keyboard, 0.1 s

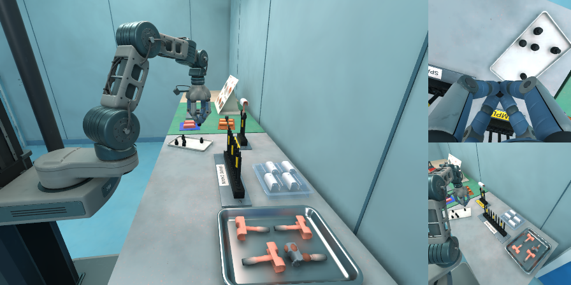R -70 276 903, 0 100 0, 39 0 92, 6, tips 0 -12 156, 12 0 158, 0 12 157, -12 0 158. Base. Camera 435, 0 40 92, 100 0 0

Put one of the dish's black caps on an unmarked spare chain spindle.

> d17 r11 s15 e3 x6
